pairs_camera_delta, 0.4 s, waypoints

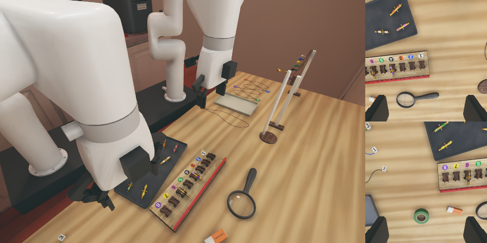R -96 116 331, -1 77 64, 70 -46 55, 89. L 88 -76 539, -1 76 65, 70 -46 55, 89. Camera 545, 1 -76 -65

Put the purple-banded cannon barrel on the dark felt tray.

R: position x=+6 y=+1 z=+7 rotation rx=-0.5 ry=+0.0 rz=-0.7 grip=-40 | L: position x=+5 y=-3 z=+3
